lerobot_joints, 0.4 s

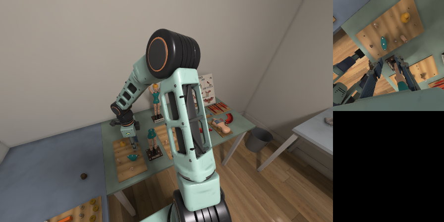R joints 12 32 31 114 -29 43 -36, 461 86 157, 0 -6 -100, 96 -28 1, 42. Torso joints 360. Base. Camera -3 99 766, 70 -32 -64, -41 -91 0
{"j1.pos": 12.1, "j2.pos": 32.5, "j3.pos": 31.1, "j4.pos": 113.6, "j5.pos": -29.0, "j6.pos": 42.7, "j7.pos": -36.2, "grip.pos": 30, "t1.pos": 359.8, "forward.pos": 0.0, "left.pos": 0.0, "turn_left.pos": 0.0}

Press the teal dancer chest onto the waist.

{"j1.pos": 5.8, "j2.pos": 40.4, "j3.pos": 27.1, "j4.pos": 113.0, "j5.pos": -33.3, "j6.pos": 34.6, "j7.pos": -24.4, "grip.pos": 30, "t1.pos": 360.1, "forward.pos": 0.0, "left.pos": 0.0, "turn_left.pos": 0.0}
